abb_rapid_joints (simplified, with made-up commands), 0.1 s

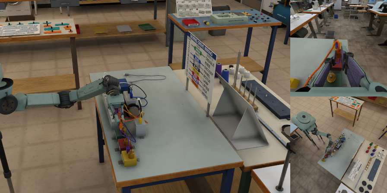R joints -36 69 54 88 -106 -72 -142, 815 -206 143, 11 -89 -43, -99 -13 2, 14. Torso joints 583. Base. Camera 711 -1606 1060, 14 86 -49, 99 -15 1
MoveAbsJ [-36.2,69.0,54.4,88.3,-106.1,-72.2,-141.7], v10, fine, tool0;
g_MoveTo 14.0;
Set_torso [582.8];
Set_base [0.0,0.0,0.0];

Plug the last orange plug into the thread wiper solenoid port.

MoveAbsJ [-36.9,68.6,55.2,89.8,-106.0,-71.5,-142.4], v60, fine, tool0;
g_MoveTo 7.8;
Set_torso [583.7];
